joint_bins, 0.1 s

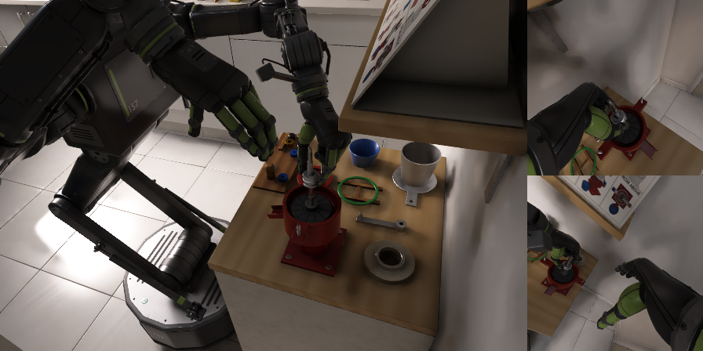R joints 115 54 -75 106 -95 97 -130, 467 -241 394, 0 0 -100, 100 0 0, 96, tips 15 -12 123, 21 106 124, 4 106 125, -13 107 122, -28 104 102. L joints 93 12 -85 78 81 -57 48, 545 -112 223, -18 -30 -94, -89 46 2, 15, tips 15 -25 124, 15 -65 125, 7 -45 63, -10 -42 56, -22 -42 51. Torso joints 343. Base. Camera 687 -588 686, -34 66 -68, 92 37 -10

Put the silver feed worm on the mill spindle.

128 128 128 128 128 128 128 255 128 128 128 128 128 128 128 128 128 128 128 128 128 128 128 125 127 128 126 128 130 124 0 128 128 128 128 128 128 128 128 128 128 128 128 128 128 128 128 128 128 128
